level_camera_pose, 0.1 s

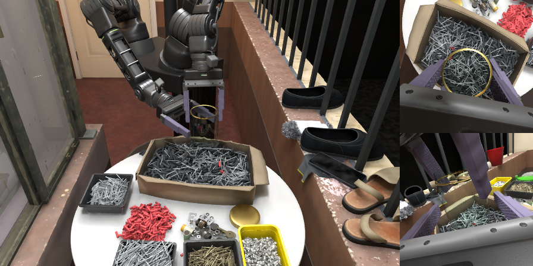R 3 526 821, 73 12 -67, -68 0 -73, 110. L 16 492 812, 3 95 -31, -100 0 -9, 88. Camera 1397, 0 56 83, 100 -1 0
R501631455573512433432500427110 L504623453503595469400500491088

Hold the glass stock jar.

R505632451573513432432500427110 L504623453503595469400500491076
